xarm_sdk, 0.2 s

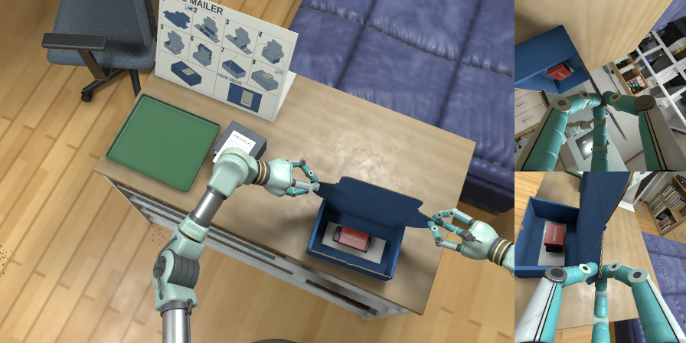R 617 -273 922, 43 72 -55, 83 -55 -6, 1, tips 0 -12 144, 5 3 142, -6 5 143. L 657 41 922, 16 -85 -51, 99 15 5, 1, tips 0 12 144, 6 -4 142, -6 -4 142. Base. Camera 267 112 2052, 33 7 -94, 19 -98 0
right.set_servo_cartesian([617.4, -272.8, 922.4, -173.8, -56.6, 51.4])
right.set_gripper_position(8)
right.move_thumb(0.0, -12.0, 144.2)
right.move_index(4.9, 2.8, 142.0)
right.move_middle(-6.5, 5.3, 142.9)
left.set_servo_cartesian([657.4, 40.8, 921.8, 174.1, 59.2, 93.7])
left.set_gripper_position(8)
left.move_thumb(0.0, 11.8, 143.9)
left.move_index(5.7, -3.8, 142.1)
left.move_middle(-5.9, -4.5, 142.0)
base.move(0.0, 0.0, 0.0)

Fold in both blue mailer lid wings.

right.set_servo_cartesian([615.5, -272.4, 922.7, -173.8, -56.6, 51.3])
right.set_gripper_position(0)
right.move_thumb(0.0, -1.5, 139.1)
right.move_index(-5.0, -3.1, 135.7)
right.move_middle(3.8, -2.1, 136.0)
left.set_servo_cartesian([659.1, 40.9, 921.7, 174.0, 59.2, 93.7])
left.set_gripper_position(0)
left.move_thumb(0.0, 1.8, 138.9)
left.move_index(-3.6, 2.3, 135.6)
left.move_middle(4.1, 2.5, 136.0)
base.move(0.0, -0.2, 0.0)
